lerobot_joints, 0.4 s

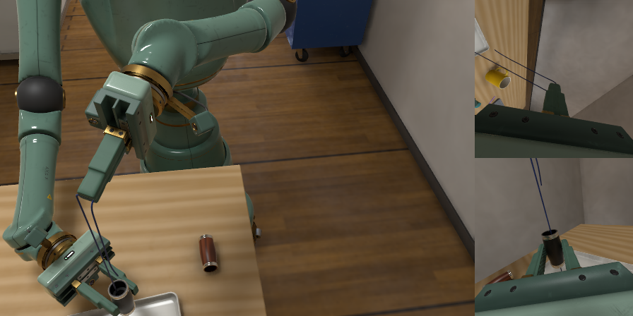R joints 37 14 -3 48 128 -54 90, 673 -223 103, 78 62 0, 62 -78 0, 30. L joints 78 -14 -59 52 30 -42 147, 673 -204 361, 78 -57 -25, 31 1 95, 0. Torso joints 393. Camera 991 -144 713, -65 22 -73, 31 95 1
{"right_j1.pos": 36.5, "right_j2.pos": 13.5, "right_j3.pos": -3.4, "right_j4.pos": 47.7, "right_j5.pos": 127.8, "right_j6.pos": -53.8, "right_j7.pos": 89.9, "right_grip.pos": 27, "left_j1.pos": 78.1, "left_j2.pos": -14.5, "left_j3.pos": -59.1, "left_j4.pos": 52.1, "left_j5.pos": 30.4, "left_j6.pos": -42.4, "left_j7.pos": 147.1, "left_grip.pos": 0, "t1.pos": 393.2}

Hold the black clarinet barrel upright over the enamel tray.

{"right_j1.pos": 34.2, "right_j2.pos": 11.1, "right_j3.pos": -5.2, "right_j4.pos": 52.7, "right_j5.pos": 124.5, "right_j6.pos": -48.6, "right_j7.pos": 90.4, "right_grip.pos": 24, "left_j1.pos": 74.6, "left_j2.pos": -7.8, "left_j3.pos": -59.2, "left_j4.pos": 61.8, "left_j5.pos": 31.2, "left_j6.pos": -45.3, "left_j7.pos": 147.9, "left_grip.pos": 0, "t1.pos": 392.5}
